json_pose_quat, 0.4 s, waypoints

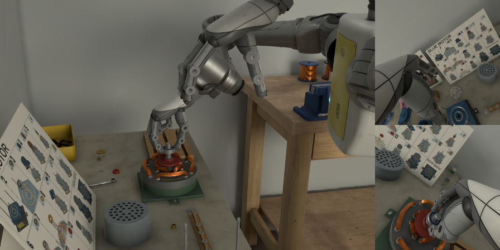R 533 -3 116, 0 0 -100, 94 34 0, 27, tips 15 28 134, 26 71 135, 6 71 135, -11 47 60. L 368 351 375, 0 0 -100, -92 -39 0, 104, tips 9 10 133, 25 -112 135, 6 -113 135, -11 -113 131. Base. Camera 321 1020 566, 15 -92 -35, -99 -16 0
{"right": {"position": [0.533, -0.003, 0.116], "rotation": [0.000, 0.573, 0.819, 0.001], "gripper": 0.027, "thumb": [0.015, 0.028, 0.134], "index": [0.026, 0.071, 0.135], "middle": [0.006, 0.071, 0.135], "ring": [-0.011, 0.047, 0.060]}, "left": {"position": [0.368, 0.351, 0.375], "rotation": [0.001, 0.833, -0.553, 0.000], "gripper": 0.104, "thumb": [0.009, 0.010, 0.133], "index": [0.025, -0.112, 0.135], "middle": [0.006, -0.113, 0.135], "ring": [-0.011, -0.113, 0.131]}, "base": [0.000, 0.000, 0.000]}

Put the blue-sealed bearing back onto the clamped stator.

{"right": {"position": [0.533, -0.004, 0.103], "rotation": [0.000, 0.577, 0.817, 0.000], "gripper": 0.025, "index": [0.026, 0.072, 0.135], "ring": [-0.011, 0.046, 0.060]}, "left": {"position": [0.368, 0.350, 0.375], "rotation": [0.000, 0.834, -0.552, 0.001]}}
